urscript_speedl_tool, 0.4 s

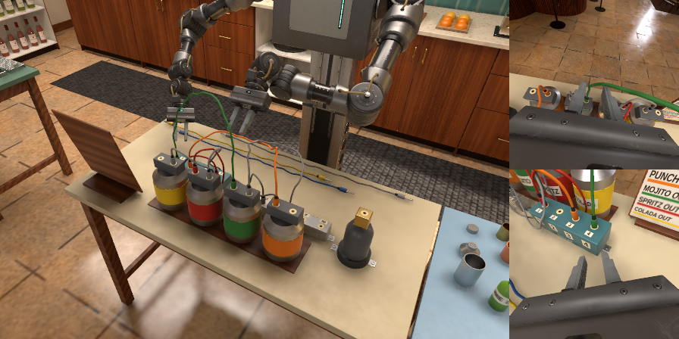R -292 829 1213, 4 63 -78, -98 -13 -16, 28. L -48 566 872, -39 57 -73, -86 5 50, 29. Base. Camera 935, 0 63 77, 100 0 0

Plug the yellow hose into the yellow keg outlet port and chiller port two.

speedl(in_tool([-0.121, -0.009, -0.091, 0.14, -0.40, -0.35]), a=5) # right
rq_move(190) # right
speedl(in_tool([0.007, -0.063, -0.130, -0.41, 0.04, 0.56]), a=5) # left
rq_move(187) # left
set_base([0.000, 0.000, 0.000])
